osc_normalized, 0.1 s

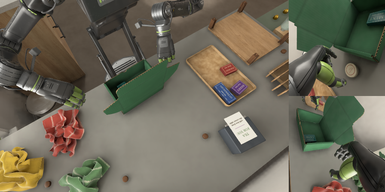R 339 -354 174, 5 7 -100, 68 73 8, 41, tips 15 19 124, 21 75 125, 4 75 125, -13 76 122, -27 78 109. L 358 72 96, 9 15 -98, -83 56 0, 49, tips 15 -3 124, 15 -90 125, 6 -43 75, -10 -40 66, -21 -39 59. Base. Camera 713 -220 741, -36 16 -92, 53 84 -6

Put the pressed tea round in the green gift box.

[-0.002, -0.003, -0.001, 0.000, 0.000, 0.000, 0.14, 0.000, 0.000, 0.000, 0.000, 0.000, 0.000, 0.000, 0.000, 0.000, 0.000, 0.000, 0.000, 0.000, 0.000, 0.000, 0.002, 0.005, -0.019, 0.003, 0.007, 0.032, -0.01, 0.000, 0.000, 0.000, 0.000, 0.000, 0.000, 0.000, 0.000, 0.000, 0.000, 0.000, 0.000, 0.000, 0.000, 0.000, 0.000, 0.000, 0.000]
